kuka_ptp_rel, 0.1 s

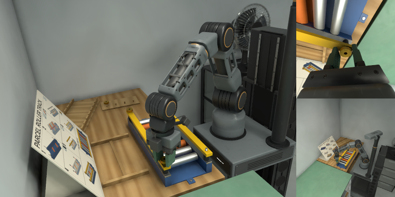R joints -27 19 101 0 60 -3, 454 204 101, 0 0 -100, -51 86 0, 35. Torso joints 398. Base. Camera 691 813 616, -28 -86 -42, -94 34 -8

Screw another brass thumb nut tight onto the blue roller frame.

PTP_REL {A1 -0.03, A2 0.09, A3 -0.15, A4 -0.09, A5 0.25, A6 -11.11}
